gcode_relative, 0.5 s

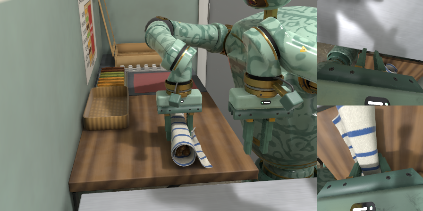R 491 101 34, 0 1 -100, 96 -29 0, 43. L 428 336 110, 0 0 -100, 95 -30 0, 22. Base. Camera 810 809 448, -32 -86 -39, -93 36 -2

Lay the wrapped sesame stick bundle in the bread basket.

T1 G91 G1 X-0.3 Y0.0 Z2.0 A0.0 B0.0 C0.0 S38.9
